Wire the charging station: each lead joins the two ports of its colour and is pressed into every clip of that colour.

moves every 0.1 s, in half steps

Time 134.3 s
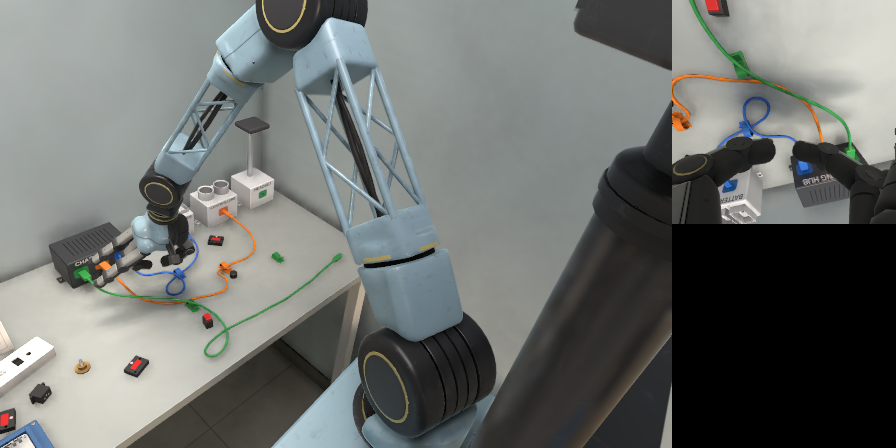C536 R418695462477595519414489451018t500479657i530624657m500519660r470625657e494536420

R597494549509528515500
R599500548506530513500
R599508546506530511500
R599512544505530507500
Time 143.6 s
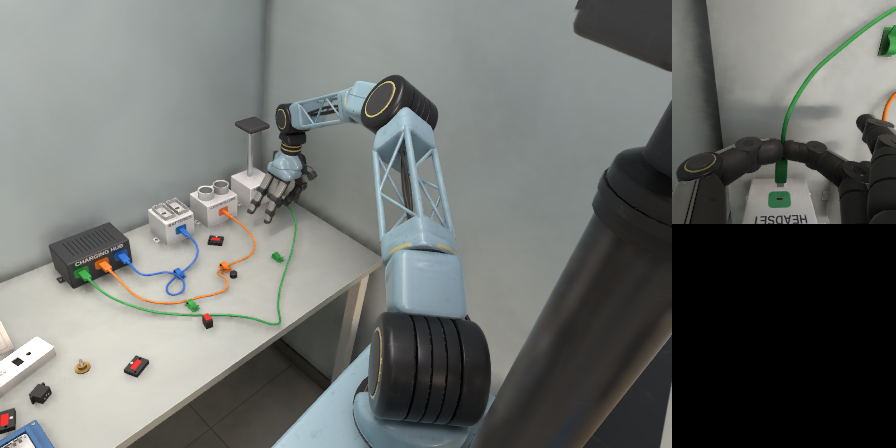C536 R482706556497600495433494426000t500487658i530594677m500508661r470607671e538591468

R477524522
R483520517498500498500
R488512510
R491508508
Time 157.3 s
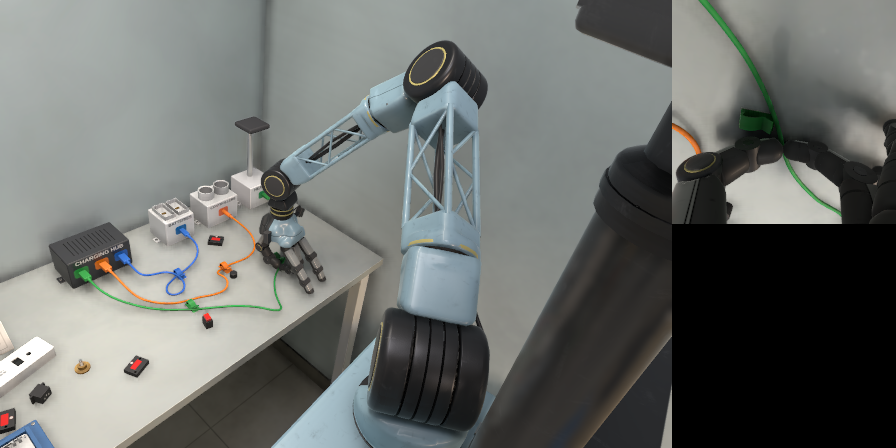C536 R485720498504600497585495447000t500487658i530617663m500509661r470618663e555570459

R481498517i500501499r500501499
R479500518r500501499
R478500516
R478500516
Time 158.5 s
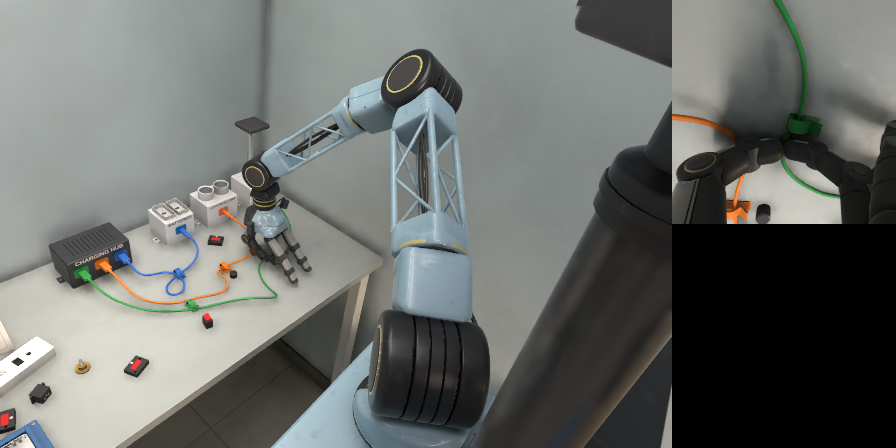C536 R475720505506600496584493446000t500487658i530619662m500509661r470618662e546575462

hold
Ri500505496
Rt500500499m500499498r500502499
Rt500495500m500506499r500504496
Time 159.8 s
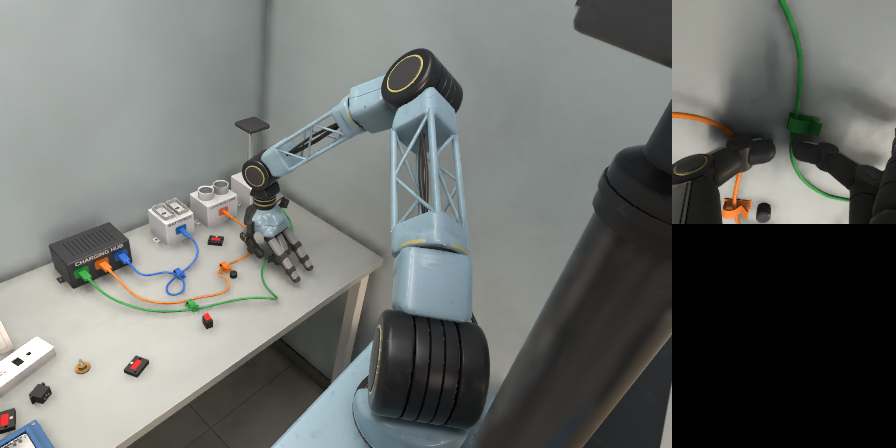C536 R475719505506600496584493446018t500479658i530625657m500519660r470625657e547575462

R496466488501500504500
R495454481503500506500
R494452475505500507500
R494460477
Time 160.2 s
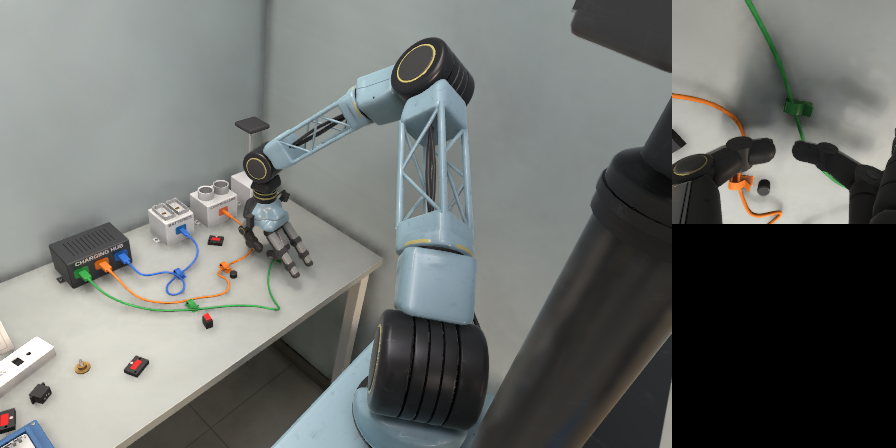C536 R474710501502600499584498446017t500478658i530625657m500519660r470625657e550567458

R495474485503500504500
R497488492
hold
hold
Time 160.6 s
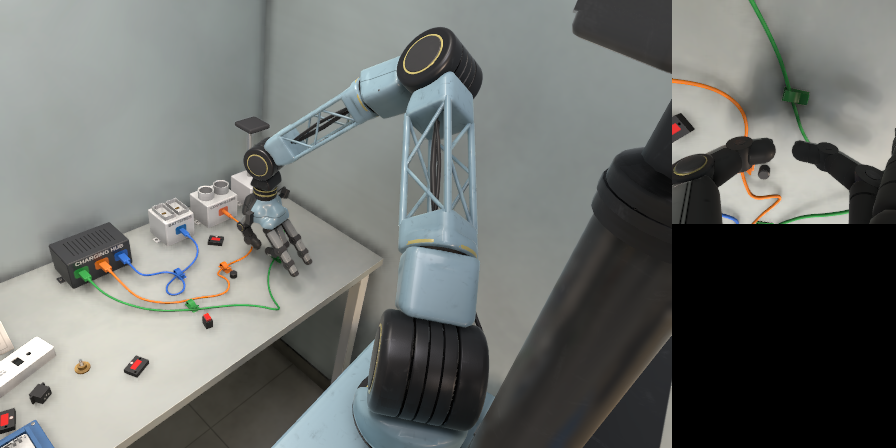C536 R473707499501600500584500446017t500478658i530625657m500519660r470625657e551563456

hold
R494498491500502502500
R486494478502506502500
R471488458505510503500
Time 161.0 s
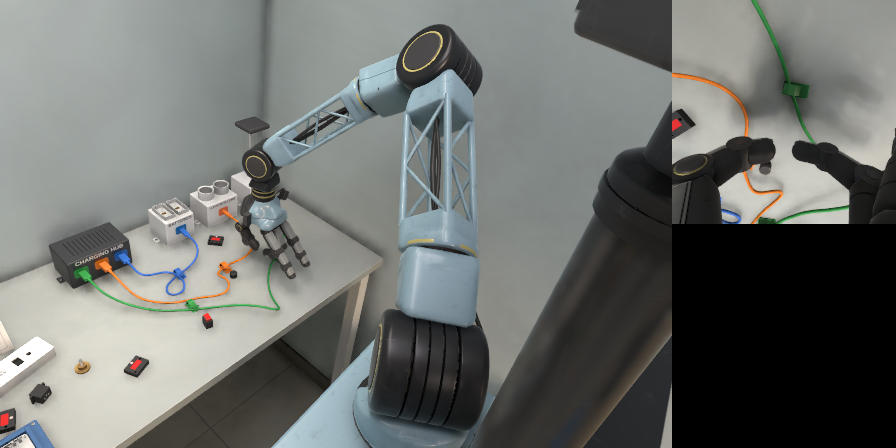C536 R472706496500600501583501444017t500478658i530625657m500519660r470625657e550562455

R458484440505512503500
R451480427505516503500
R446480422503518504500e453458471
R446488420500518502500e451468476
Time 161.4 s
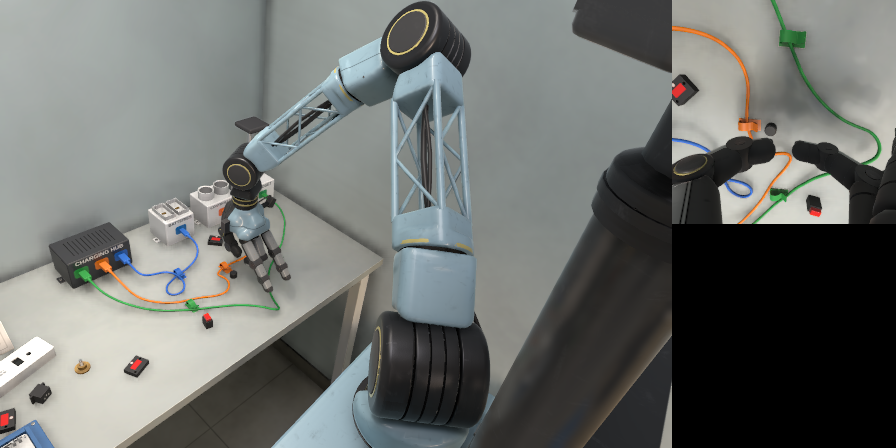C536 R461703481497600504575505434017t500478658i530625657m500519660r470625657e541553450

R450500419498518500500e448478482
R454516420498516500500e443490487
R459532422496516499500
R464540427493516497500
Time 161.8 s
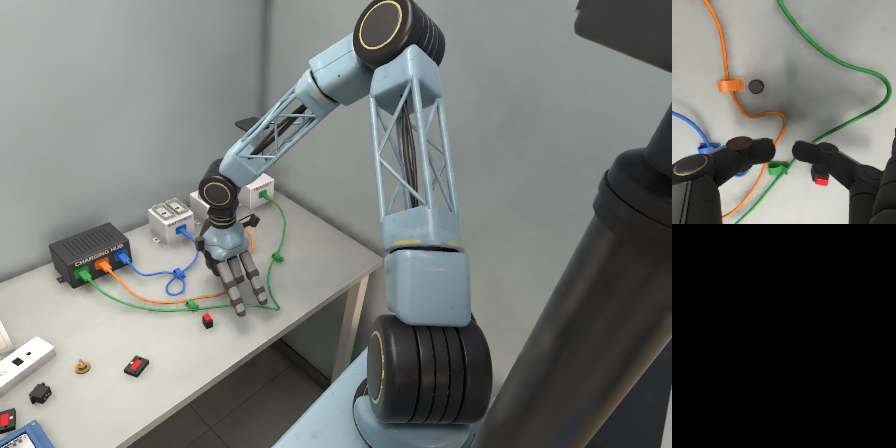C536 R452707465498600503567503426017t500478658i530625657m500519660r470625657e529550447

R469540434493514497500
R478532451495510497500
R487520470
R494508487
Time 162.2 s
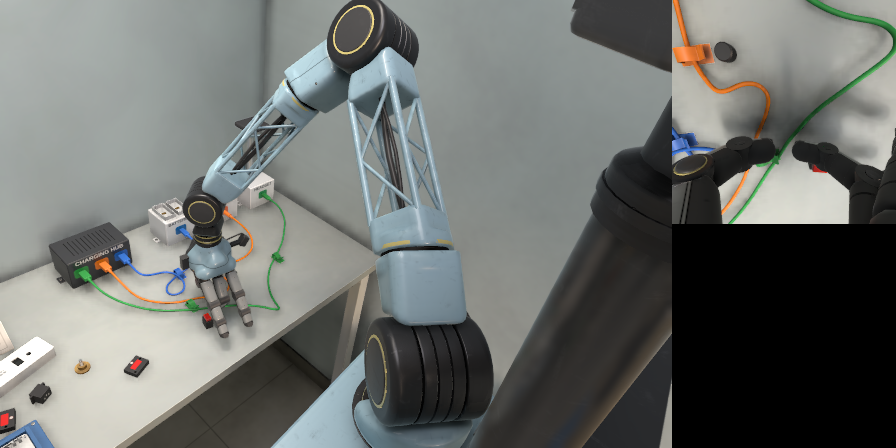C536 R447713456500600500562500422017t500478658i530625657m500519660r470625657e519553447

hold
hold
R500500500
R500502500500502500500
R503506495500504500500
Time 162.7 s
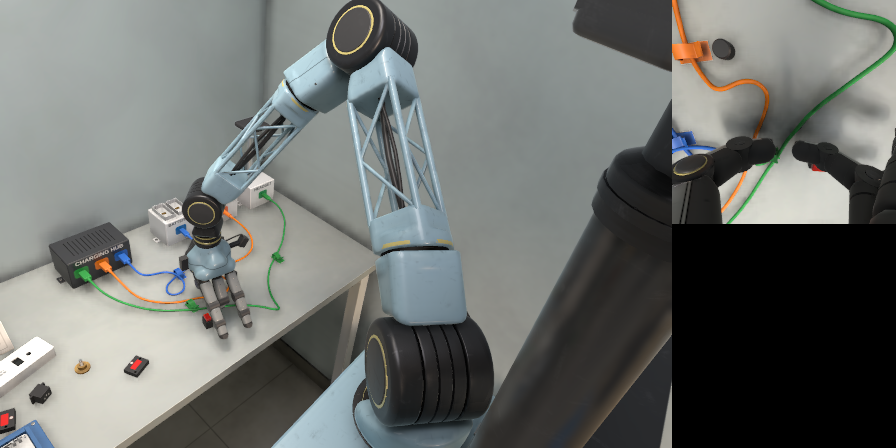C536 R447713456500600500562500421017t500478658i530625657m500519660r470625657e519553447

R509512490500504500500
R511520490500504500500
R509526492500504500500
R503526495
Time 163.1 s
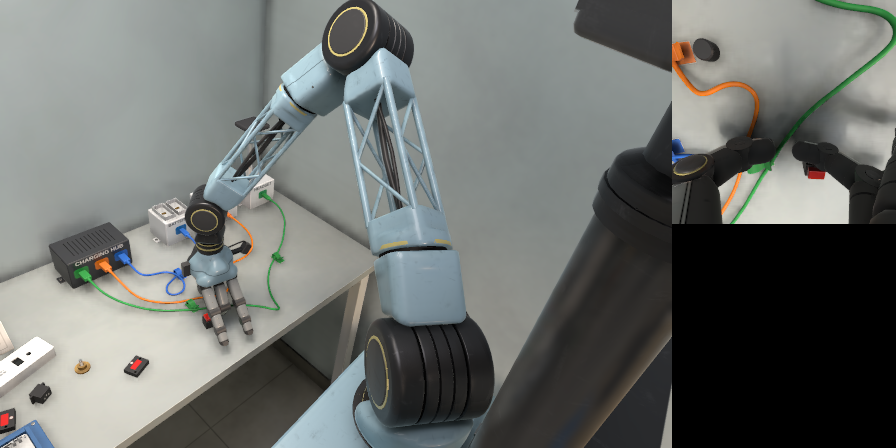C536 R449717454500600500559500420017t500478658i530625657m500519660r470625657e517554447

R502520498
R500512500
R500508500
hold
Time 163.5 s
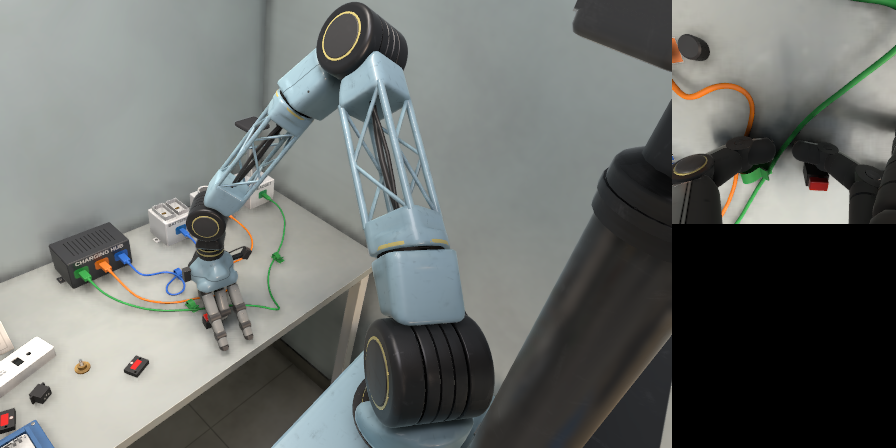C536 R449720454500600500559500419017t500478658i530625657m500519660r470625657e515556448

hold
Rt500502500m500498500
Rt500505500m500495500
Rm500495500
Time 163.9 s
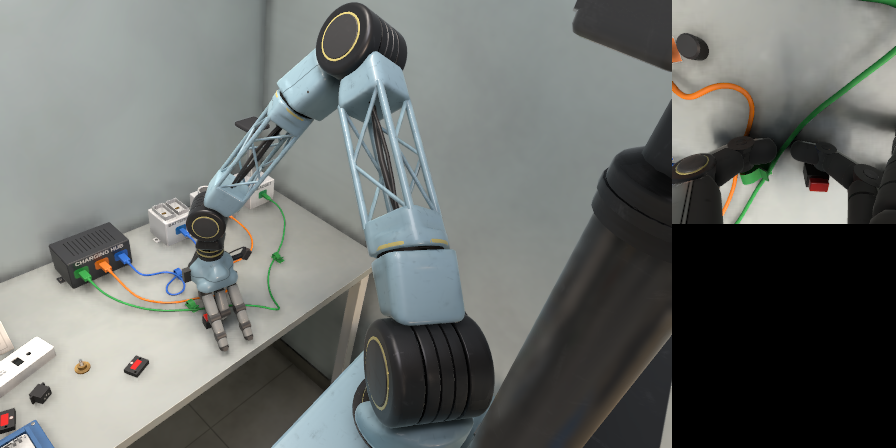C536 R449720454500600500559500419012t500481658i530625657m500516660r470625657e515556448

Rt500504500m500495500
Rt500504500m500495500
Rm500495500
Rt500504500m500495500
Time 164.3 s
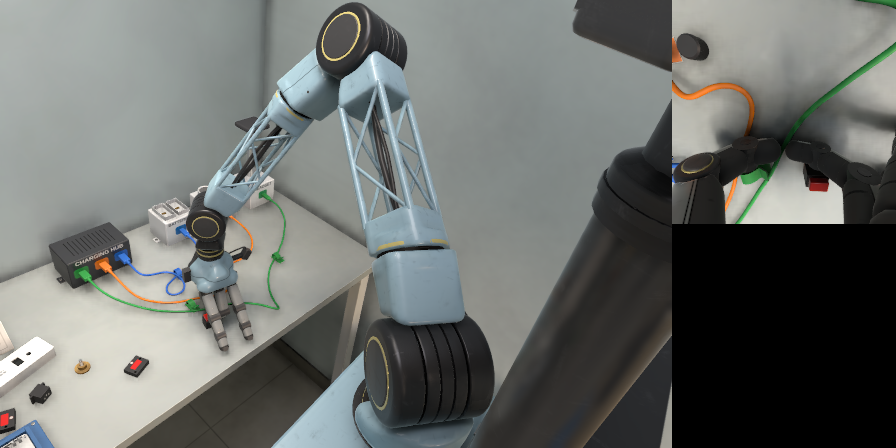C536 R449720454500600500559500419004t500484658i530625657m500511661r470625657e515556448

Rt500504500m500494500
Rt500505499m500494499
Rt500501499m500498499
Rt500502498i500497502m500496498r500498502
Ri500496504r500497503
Ri500494505m500496498r500496504
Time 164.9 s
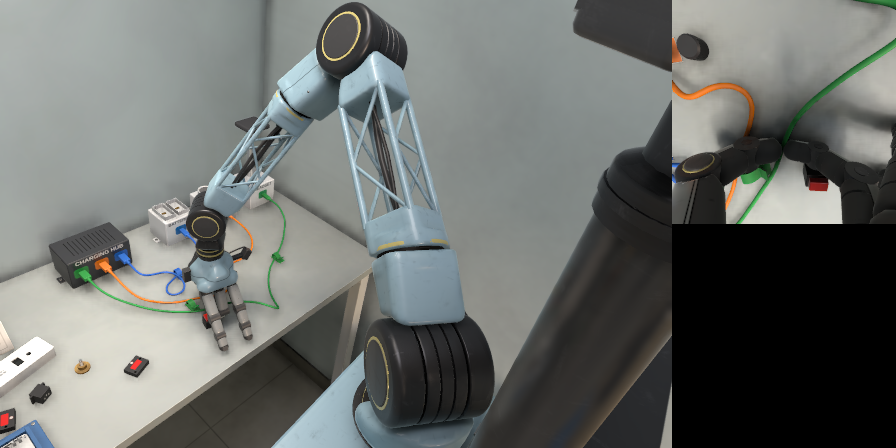C536 R449720454500600500559500419001t500485659i530622659m500510661r470623658e515556448

Ri500494505
Ri500496503r500497502
Ri500497502
R496500503498498500500
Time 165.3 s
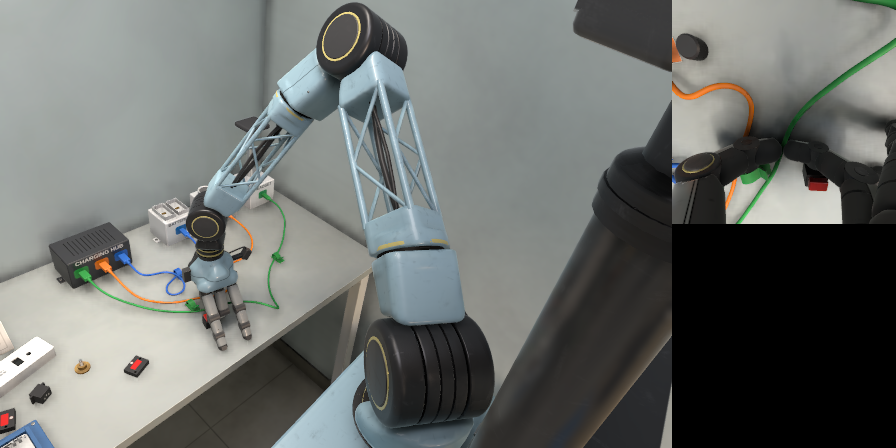C536 R449720454500600500559500419001t500485659i530618663m500510661r470617663e515556448

R493500505494494501500
R487500508490488504500
R484498511487482504500
R480498513483478505500
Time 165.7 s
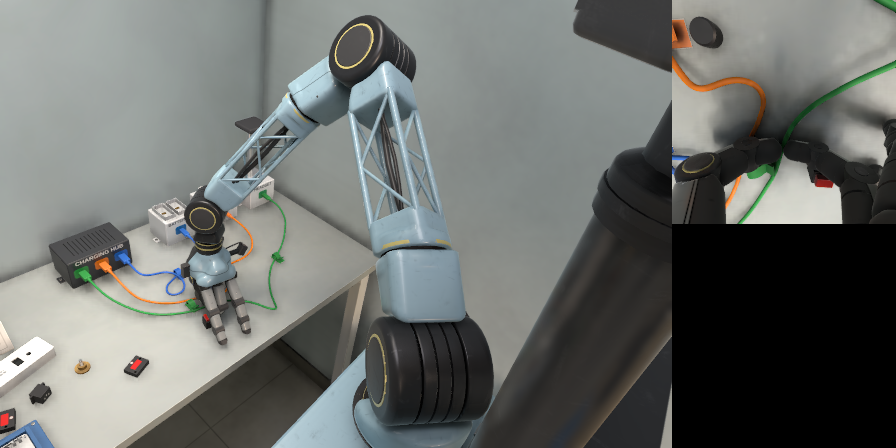C536 R446719455499600492567495426001t500485658i530616664m500510661r470614666e521561453

R479498518481478505500
R479500518481478507500
R479500518481480507500
R477500518483486507500
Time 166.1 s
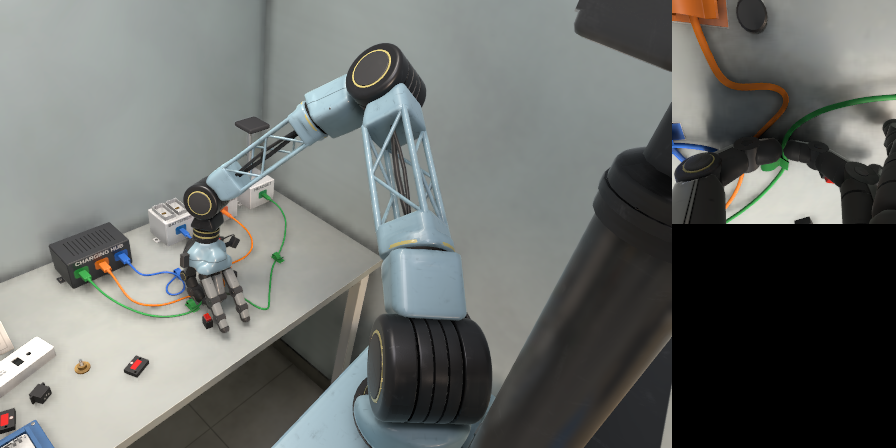C536 R442719459497598478578488438001t500486658i530616664m500510661r470614666e530574461

R479500520487492504500
R481500519490494504500r500506495
R485502519492496503500
R488502514
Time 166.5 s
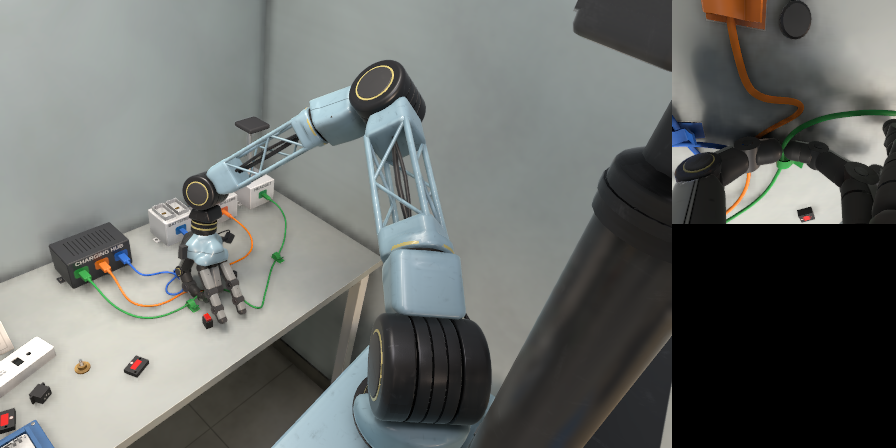C536 R439719462496596471580486442000t500486658i530616664m500510661r470616665e532582465

R493502509
R497500505500500500500
hold
hold
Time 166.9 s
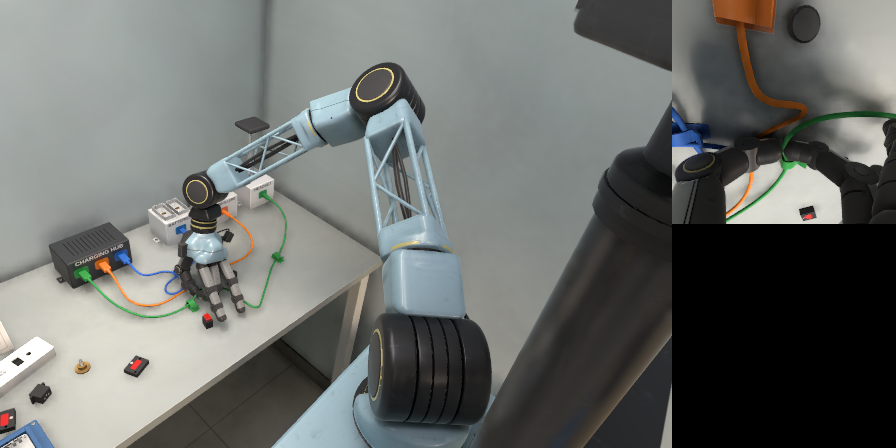C536 R438719463495596471581487442000t500486658i530616664m500510661r470616664e533584466

hold
Ri500501500r500505496
Rt500499500i500502498m500500499
Rt500495500i500505496m500506499r500508493
Rt500492500i500505495m500510499r500505496
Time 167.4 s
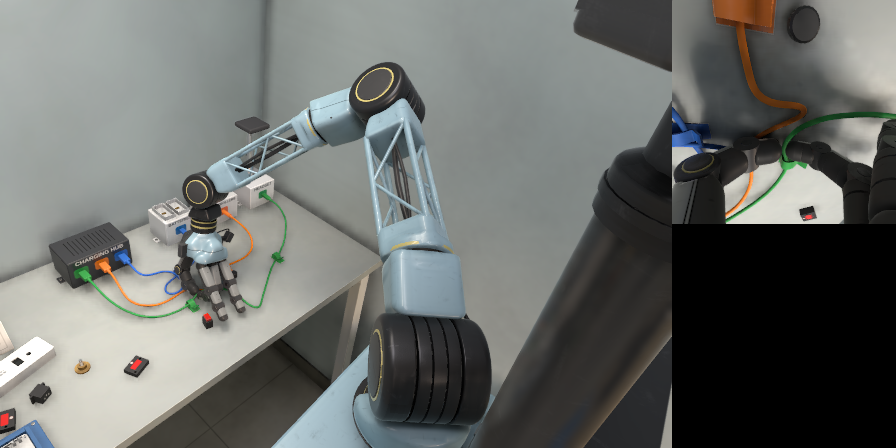C536 R438719463495596471581487442005t500485658i530617664m500513660r470621660e532583465

Rt500491500i500509492m500509499r500504496
Rt500492500i500509492m500508499r500503497
Rt500493501m500505500
Rt500494501i500504496m500502500
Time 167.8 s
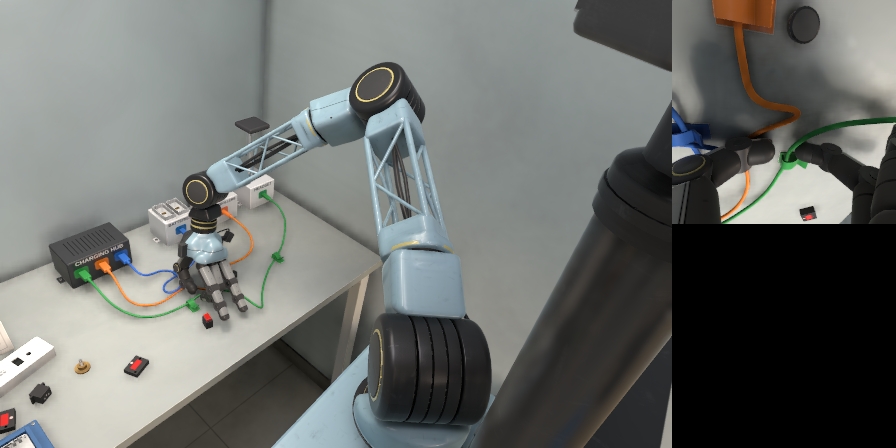C536 R438719463495596471580487442022t500477657i530624658m500523660r470624657e532583465

Rm500499500
R498498500m500498500
R498494500i500504497
R500482502t500498501i500503497
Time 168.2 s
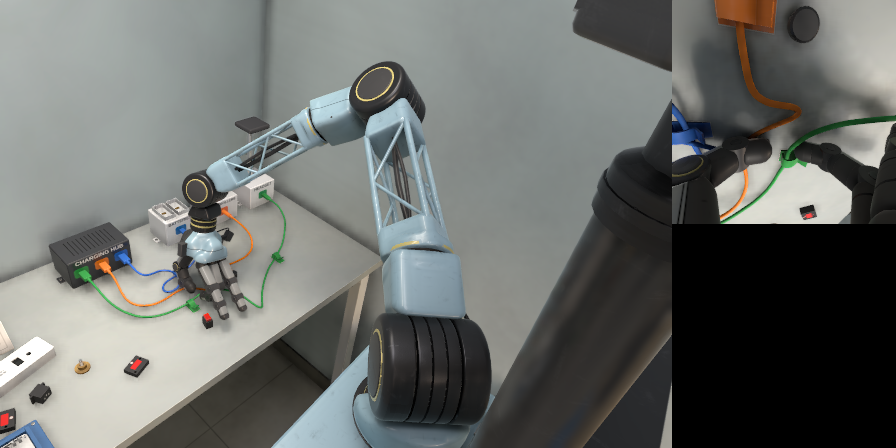C536 R438718463495596471580487442024t500475658i530623658m500522660r470625657e532583465

R504470501t500496501m500502500
R509454503t500495500m500505500
R511446502502502502500t500499500m500502500e529468489
R516438501507508503500t500498500m500504500e535448480
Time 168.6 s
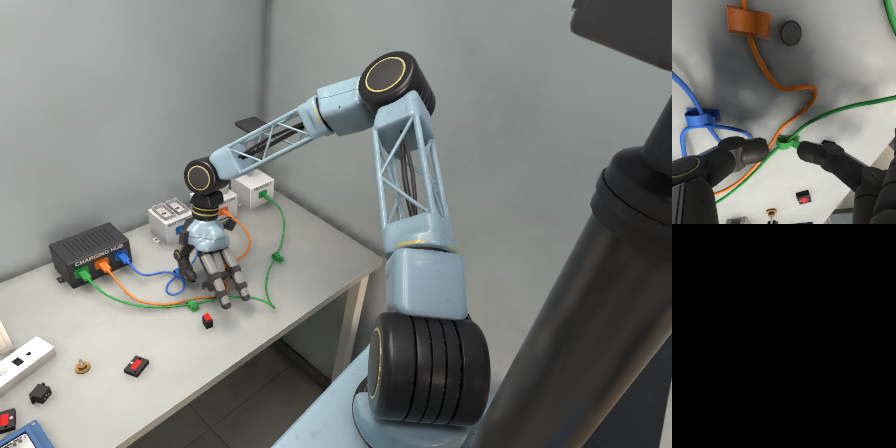C536 R440708464494596473580488441030t500471658i530625657m500525660r470625657e536577463

R524438496511514504500t500496500m500506500
R527438491515522506500t500492500m500510500
R531442489517528507500t500489505m500511505
R531444489519530507500t500488510m500511510
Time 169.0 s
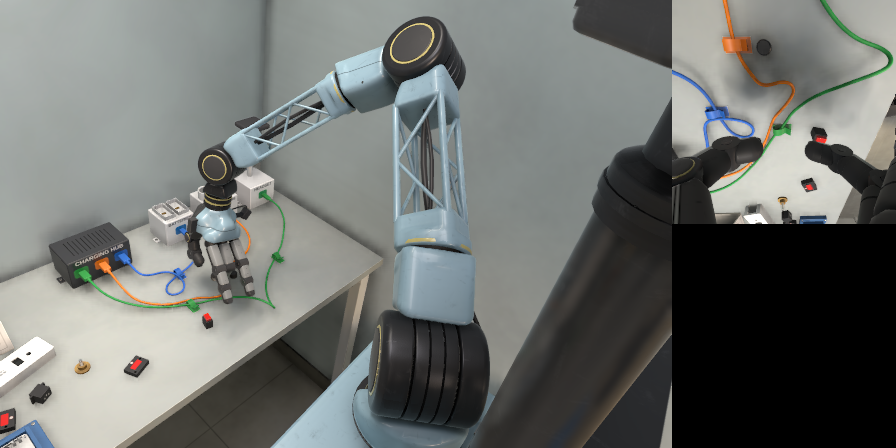C536 R445696463487598486569499428049t500463660i530625657m500535663r470625657e543560454

R530444487519530507500t500489514m500512515
R528444485519528507500t500490513m500511513e511402419
R530446487519528507500t500490509m500510508e509410417
R529448489517528507500t500490504m500510503
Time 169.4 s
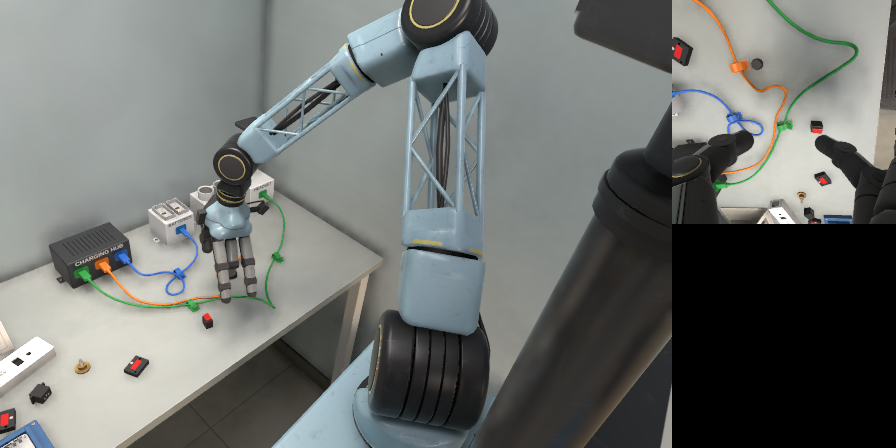C536 R451685460480598503552513416077t500449676i530625657m500550678r470625657e545539438

R527450489515528508500t500489501m500510501
R527448489515528508500t500489500m500511500
R527448489515528508500t500488500m500511500
R526448488515528506500t500488500m500512500
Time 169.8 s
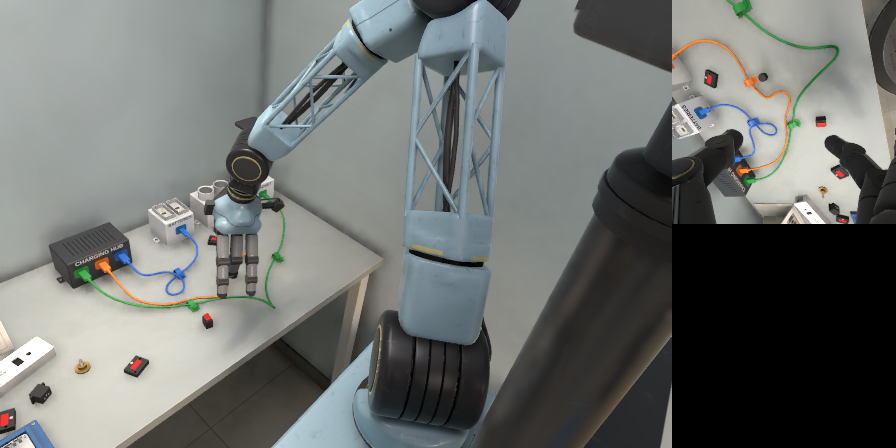C536 R456674458477595519533526409104t500436676i530625657m500563678r470625657e542522417

R526450488515528506500t500487500m500512500
R521458492511524504500t500487500m500512500
R515470493507516503500t500488500m500511500
R508486499504508501500t500487499m500511499
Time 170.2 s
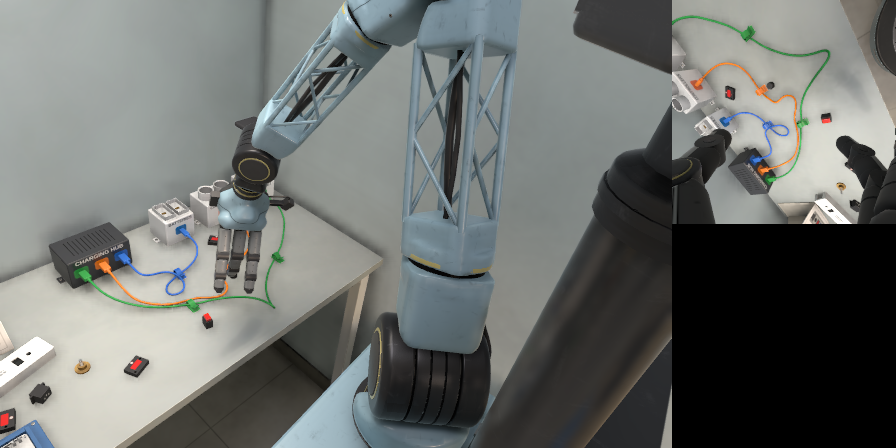C536 R460666457477593529518533407133t500421677i530625657m500578679r470625657e537512398

Rt500488499m500511499
Rt500488500m500511500
Rt500492500
hold
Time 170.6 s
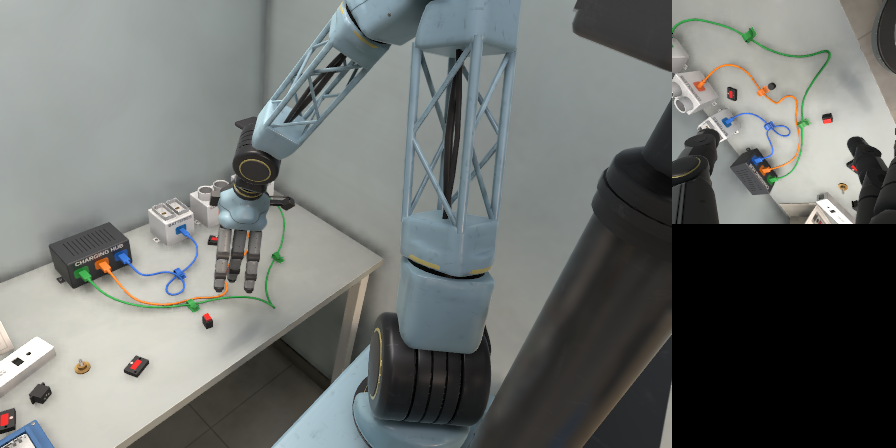C536 R460666457477593530518534408152t500408676i530625657m500590678r470625657e536511396

hold
Rt500499500
hold
hold
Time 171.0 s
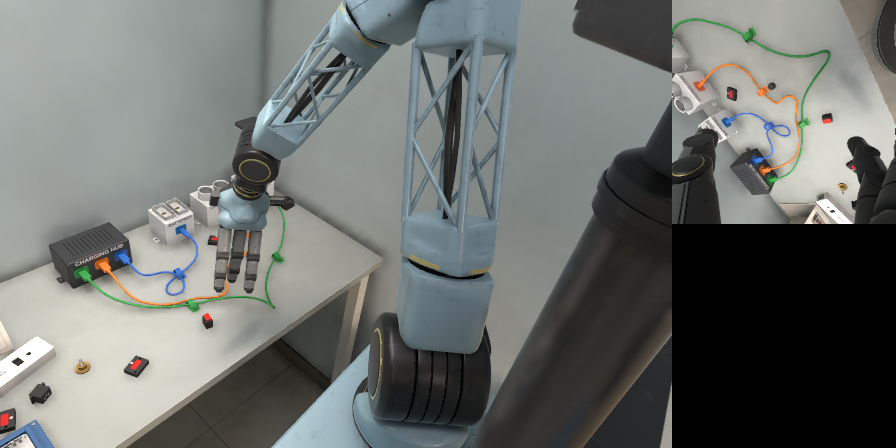C536 R460666457477593530518534408152t500407676i530625657m500590678r470625657e536511396

hold
hold
hold
hold
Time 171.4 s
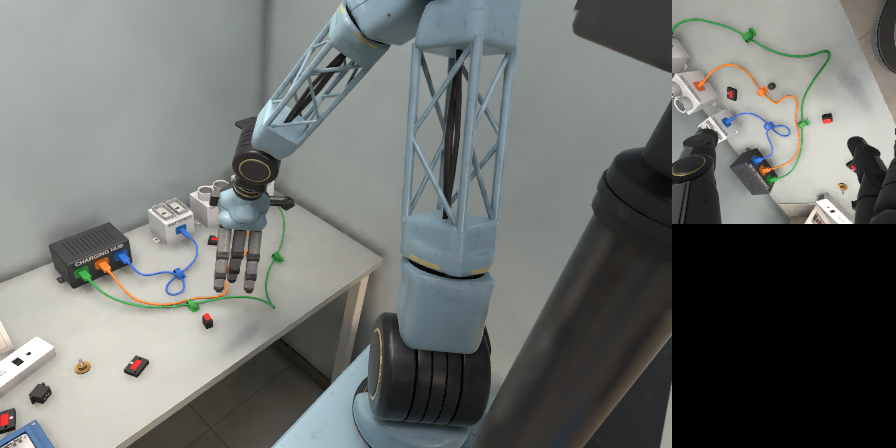C536 R460666457477593530518534408152t500407676i530625657m500590678r470625657e536511396

done
